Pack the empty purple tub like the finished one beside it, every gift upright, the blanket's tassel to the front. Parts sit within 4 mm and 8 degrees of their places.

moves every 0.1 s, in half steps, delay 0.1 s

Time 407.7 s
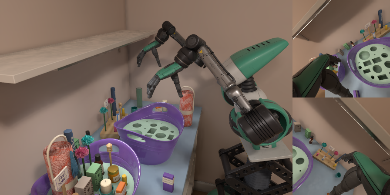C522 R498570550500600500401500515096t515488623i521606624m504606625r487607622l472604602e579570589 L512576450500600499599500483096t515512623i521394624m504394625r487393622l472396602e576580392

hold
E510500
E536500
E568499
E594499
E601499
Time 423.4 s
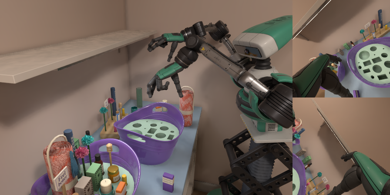C522 R512551518446583511417450475096t515488623i524605624m506606625r490540566l478539560e604531591 L512576450500600500599500483096t515512623i524395624m506394625r490460566l478461560e586562386

R537540508482522471500
R539540509482524471500
R541540511484526472500
R542540512486526472500
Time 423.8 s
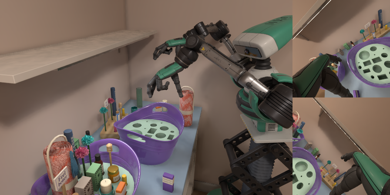C522 R520560520465593506406465495096t515488623i524605624m506606625r490540566l478539560e605530592 L512576450500600500599500483096t515512623i524395624m506394625r490460566l478461560e586562386

R546536512486526470500
R548536513488528471500e505494497
R548534513490528473500e498500500
R548530513493528476500e489508502
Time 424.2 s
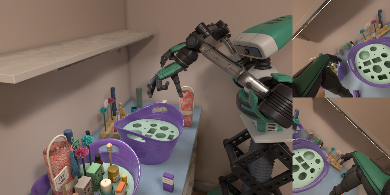C522 R530568522485599502402485516096t515488623i524605624m506606625r490540566l478539560e605530592 L512576450500600499599500483096t515512623i524395624m506394625r490460566l478461560e586562386

R544524514495524478500
R532518511498518483500
R519510506499512487500
R510504502
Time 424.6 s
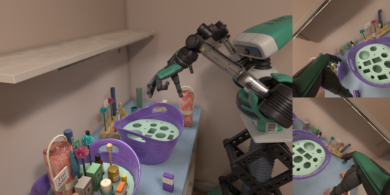C522 R539573525498600500405498531096t515488623i524605624m506606625r490540566l478539560e604531593 L512576450500600499599500483096t515512623i524395624m506394625r490460566l478461560e586562386

hold
hold
R497500503i500498501
R486504515502502500500t500506501i500491501m500494500
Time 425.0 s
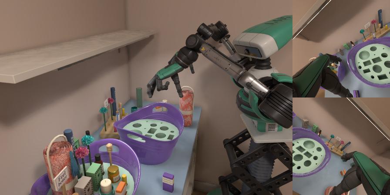C522 R539573525500600500405500533096t515488623i524605624m506606625r490540566l478539560e604531592 L512576450500600500599500484096t515512623i524395624m506394625r490460566l478461560e586562386

R470508532502506502500t500511501i500486501m500488500
R453514553502510502500t500511501i500488500m500488500
R439522570501514504500t500512500i500490499m500488500
R433528581503518505500t500512500i500496500m500488500e494520519
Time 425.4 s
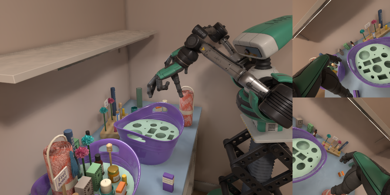C522 R531576534499600501408498538077t515500624i524590625m506593625r490540566l478539560e603535596 L512576450500600500599500483096t515512623i524395624m506394625r490460566l478461560e586562386

R432532583505520505500t500506500i500495500m500495500e493518515
R434532584505520505500t500506500i500496500m500495500e490518510
R434534584505522505500i500497500m500499500e488520510
R438536584505524507500t500508500i500496500m500496500r500501498l501501498e486520507
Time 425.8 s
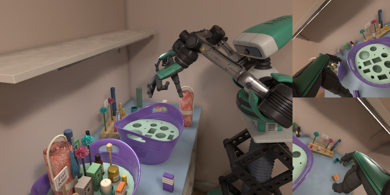C522 R517583552496600504414495551062t515509624i524585625m506586625r490540566l478539560e601539598 L512576450500600500599500484096t515512623i524395624m506394625r490460566l478461560e586562386

R439538587506524508500t500501500i500499500m500499500r500501500l501500500e484520507
R443540588506524508500m501499500r500500501e484522507
R447540589505524507500l500500501e483520504
R451544589505524507500
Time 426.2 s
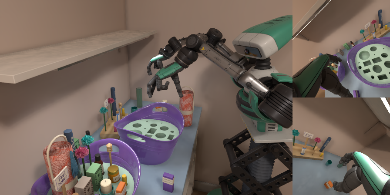C522 R506590567493599508423490563058t515511624i524583625m506584625r490540566l479539560e598542599 L512576450500600500599500483096t515512623i524395624m506394625r490460566l478461560e586562386

R453546590505524507500
R457548591505524505500
R459548591505522505500e475542509
R461548592505522507500
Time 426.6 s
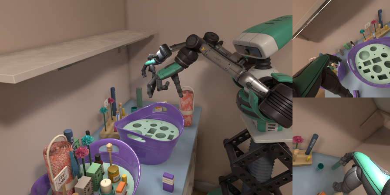C522 R497599586491599512435485574059t515510624i524584625m507584625r490540566l479539560e594547600 L512576450500600499599500484096t515512623i524395624m506394625r490460566l478461560e586562386

R464552594505520507500
R467550593505518505500
R467552593505516505500e480552508
R467552593503512503500e481550504
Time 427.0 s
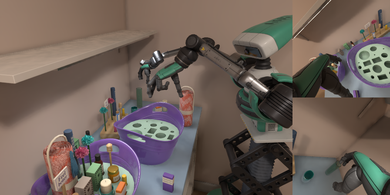C522 R489609605490598516446481582059t515510624i524584625m507584625r490540566l479539560e590556602 L512576450500600500599500484096t515512623i524395624m506394625r490460566l478461560e586562386

R469554593502506502500
R472550588502502502500
R476548581
R480538561
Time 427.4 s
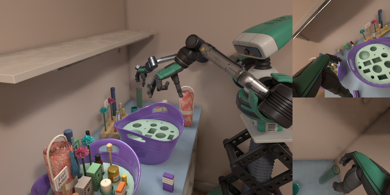C522 R483620623490598518450479584059t515510624i524584625m507584625r490540566l479539560e586566602 L512576450500600500599500483096t515512623i524395624m506394625r490460566l478461560e586562386

R487528538
R492514517
hold
hold
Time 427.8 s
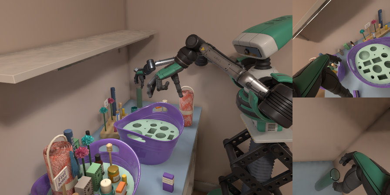C522 R481625631489598518450479584059t515510624i524584625m507584625r490540566l479539560e584571601 L512576450500600499599500483096t515512623i524395624m506394625r490460566l478461560e586562386

hold
hold
R500512500
R500526502
R500540502
